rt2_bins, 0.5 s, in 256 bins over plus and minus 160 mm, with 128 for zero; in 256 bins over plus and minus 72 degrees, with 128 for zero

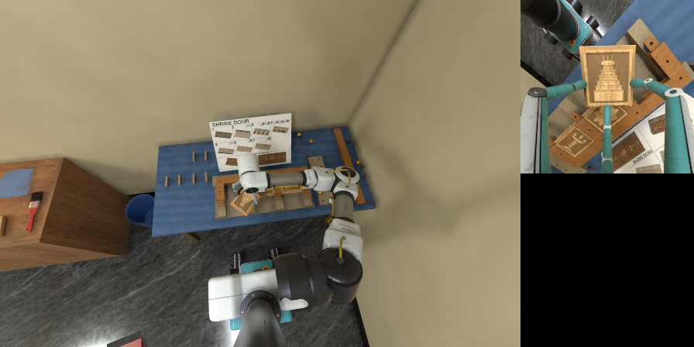R 416 -14 141, -2 2 -100, 97 25 -1, 74, tips 0 -51 199, 48 28 199, -20 12 197. Base. Camera 41 -15 1156, 43 -5 -90, -13 -99 0

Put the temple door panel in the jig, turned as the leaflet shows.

0 103 157 101 128 128 70 170 128 128 128 128 128 128 128 128 128 128 128 128
